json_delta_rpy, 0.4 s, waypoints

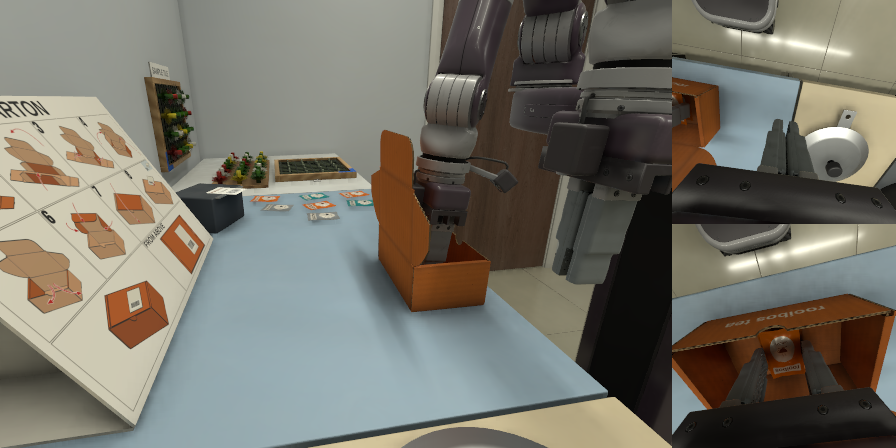R 425 85 28, 12 0 -99, 3 100 1, 44. L 380 296 121, 7 0 -100, 2 100 1, 6. Base. Camera 629 529 258, -16 -93 -34, -99 17 -2

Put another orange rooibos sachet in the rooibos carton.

{"right": {"position": {"x": -0.1, "y": 0.0, "z": 1.5}, "rotation": {"roll": 0.1, "pitch": -0.1, "yaw": 0.0}, "grip": 0.83}, "left": {"position": {"x": -0.2, "y": -0.2, "z": 0.1}, "grip": 0.09}, "base": {"forward": 0.0, "left": 0.1, "turn_left": 0.0}}
